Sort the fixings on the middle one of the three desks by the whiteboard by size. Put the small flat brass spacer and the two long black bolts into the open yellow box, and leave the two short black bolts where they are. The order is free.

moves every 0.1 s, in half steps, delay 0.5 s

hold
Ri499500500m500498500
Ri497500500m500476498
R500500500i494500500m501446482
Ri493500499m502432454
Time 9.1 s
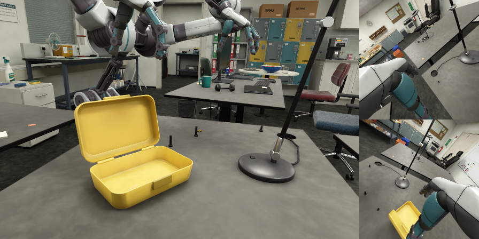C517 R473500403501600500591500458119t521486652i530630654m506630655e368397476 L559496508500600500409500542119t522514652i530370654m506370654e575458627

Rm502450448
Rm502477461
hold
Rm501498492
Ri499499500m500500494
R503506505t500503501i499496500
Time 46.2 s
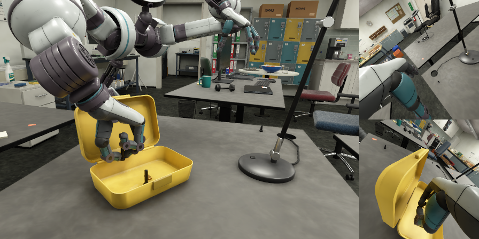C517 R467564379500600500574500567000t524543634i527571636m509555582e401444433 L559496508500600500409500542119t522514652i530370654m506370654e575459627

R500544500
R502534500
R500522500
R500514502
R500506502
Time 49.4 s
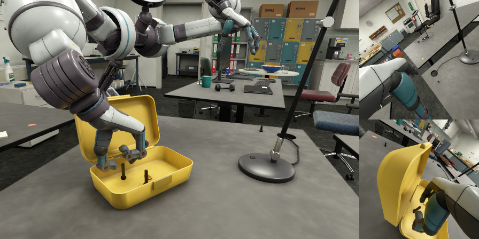C517 R467563379500600500575500567016t524532634i525584635m509554593e399442434 L559496508500600500409500542119t522514652i530370654m506370654e575459627

R497474511
hold
hold
hold
hold
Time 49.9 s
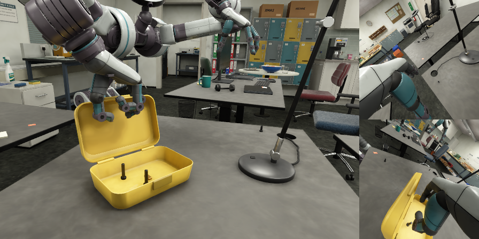C517 R465538388501600499575500567017t524532634i525584635m509554593e394423443 L559496508500600500409500542119t522514652i530370654m506370654e575459627

hold
hold
hold
hold
hold
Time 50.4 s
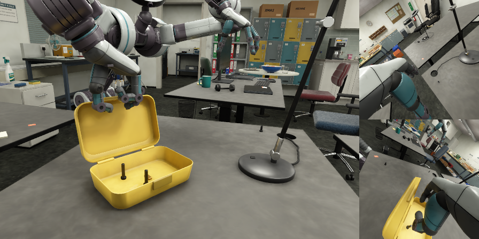C517 R464536389500600500574500567017t524532634i525584635m509554593e394423444 L559496508500600500409500542119t522514652i530370654m506370654e575459627

hold
hold
hold
hold
hold
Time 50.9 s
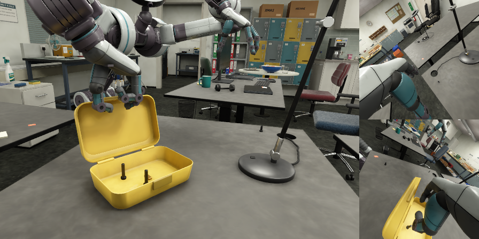C517 R464536389500600500574500567017t524532634i525584635m509554593e394423444 L559496508500600500409500542119t522514652i530370654m506370654e575459627

hold
hold
hold
hold
hold
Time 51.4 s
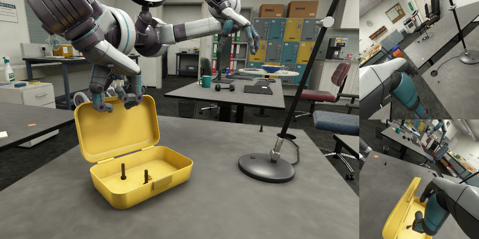C517 R464536389500600500574500567017t524532634i525584635m509554593e394423444 L559496508500600500409500542119t522514652i530370654m506370654e575459627

done
